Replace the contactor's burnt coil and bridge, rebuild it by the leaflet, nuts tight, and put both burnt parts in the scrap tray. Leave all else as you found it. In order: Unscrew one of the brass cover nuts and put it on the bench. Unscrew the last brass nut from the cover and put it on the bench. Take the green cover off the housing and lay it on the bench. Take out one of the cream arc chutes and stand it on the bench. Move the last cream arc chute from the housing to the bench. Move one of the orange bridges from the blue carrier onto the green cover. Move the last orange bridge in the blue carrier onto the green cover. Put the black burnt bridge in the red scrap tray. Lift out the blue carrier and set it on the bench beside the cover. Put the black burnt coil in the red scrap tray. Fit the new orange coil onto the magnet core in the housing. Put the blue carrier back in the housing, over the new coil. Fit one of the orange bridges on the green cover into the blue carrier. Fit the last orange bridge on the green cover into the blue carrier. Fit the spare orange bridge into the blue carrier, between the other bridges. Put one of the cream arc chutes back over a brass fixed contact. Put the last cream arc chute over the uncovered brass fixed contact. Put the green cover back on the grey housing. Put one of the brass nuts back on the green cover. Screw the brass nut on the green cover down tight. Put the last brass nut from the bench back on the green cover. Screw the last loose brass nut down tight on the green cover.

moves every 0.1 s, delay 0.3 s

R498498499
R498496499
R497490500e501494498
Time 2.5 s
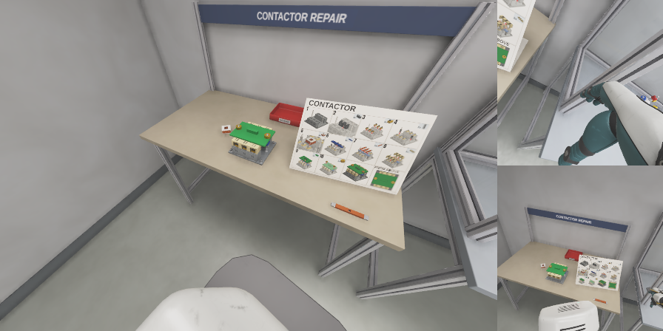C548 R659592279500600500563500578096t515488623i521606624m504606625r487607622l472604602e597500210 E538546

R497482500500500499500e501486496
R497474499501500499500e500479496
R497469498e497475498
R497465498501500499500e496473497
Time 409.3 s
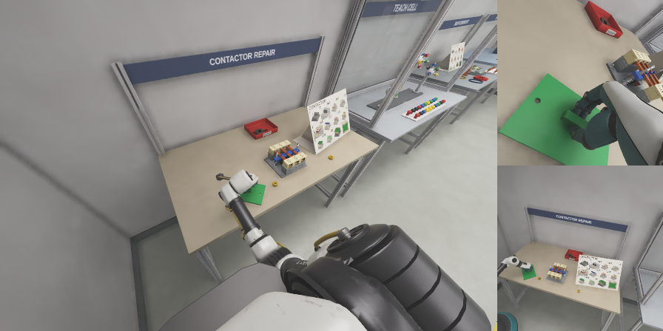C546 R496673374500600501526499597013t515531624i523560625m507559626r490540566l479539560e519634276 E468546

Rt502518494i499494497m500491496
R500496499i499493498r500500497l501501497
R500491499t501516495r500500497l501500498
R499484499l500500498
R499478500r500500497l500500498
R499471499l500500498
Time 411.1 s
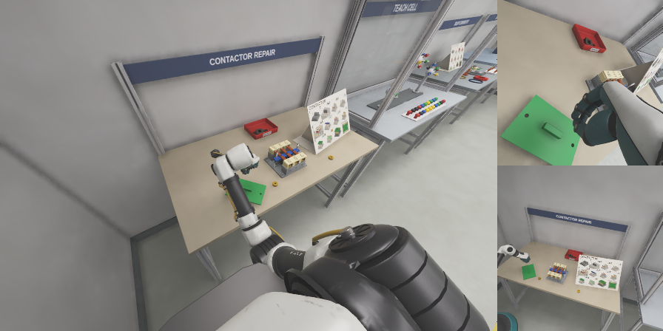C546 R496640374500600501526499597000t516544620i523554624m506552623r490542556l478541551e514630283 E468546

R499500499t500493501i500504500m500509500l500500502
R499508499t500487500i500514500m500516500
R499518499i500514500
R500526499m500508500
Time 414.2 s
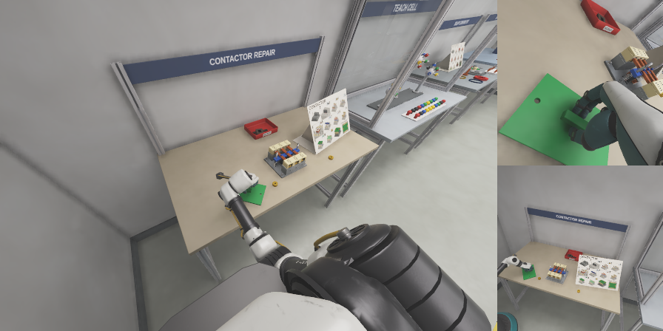C546 R496673374500600500530500595018t515530624i524563626m506564626r490540566l479539560e519633276 E468546

Rt501508498i499496498m500497498r500500499l500500499
Rt501516495i499495497m500496497r500500497l500500497
Rt502520494i498492497m499493497l501500497
Rt502518494m499493497r500500497
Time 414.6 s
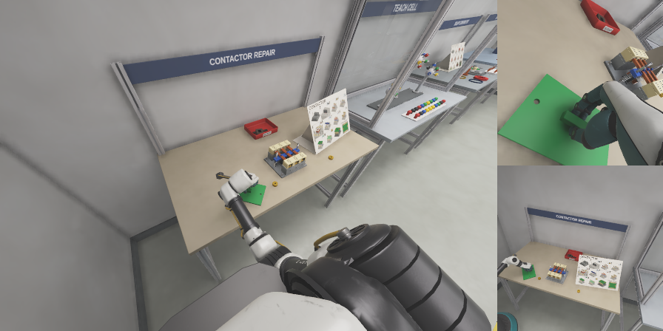C546 R496673374500600500530500595014t515530625i524559626m506559626r490540566l479539560e519633276 E468546

Ri498491497m499492496r500500497l501501498
Rl501500498
Rr500500497l500500498
Rm500492497l500500498
R500496499r500501497l500500498
R500491499
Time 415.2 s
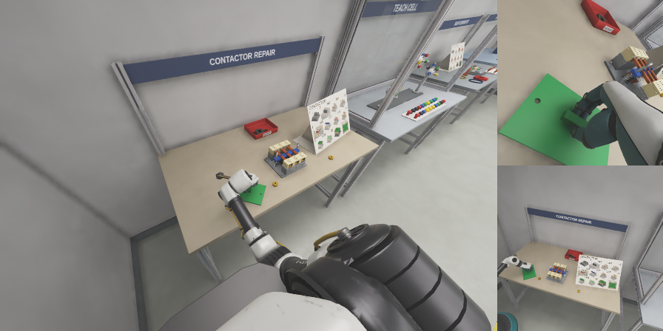C546 R496673374500600500530500595011t515533624i523559625m506559625r490540561l479540555e519633276 E468546

R499484499r500501498l500501498
R499478499
R499471499
R499465499r500501499l500501499
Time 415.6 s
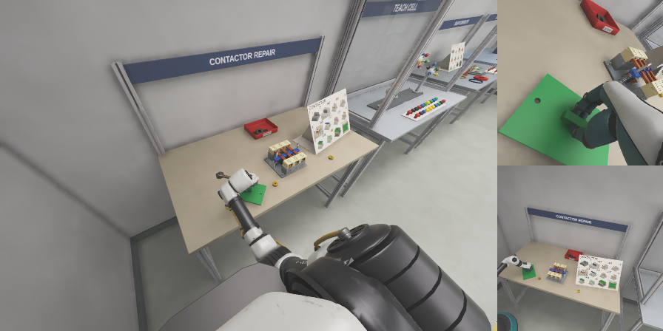C546 R496671374500600500530500595011t515533624i523559626m506559625r490541558l479540553e519633276 E468546

R499462499
R499461499
R500460499
R500461499
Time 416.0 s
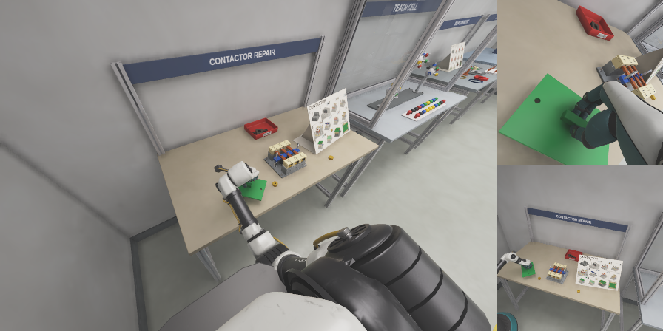C546 R496660374500600500530500595011t515533624i523559626m506559625r490542556l478541551e518633277 E468546

R499465499
R499474499
R499482499
R500490499
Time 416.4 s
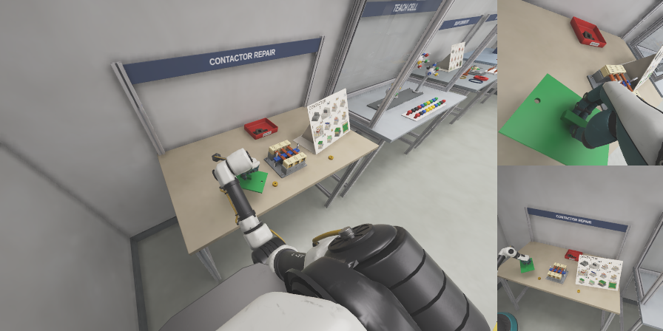C546 R496645374500600500530500595011t515533624i523559626m506559625r490542556l478542551e515631281 E468546

hold
R500498498
hold
hold
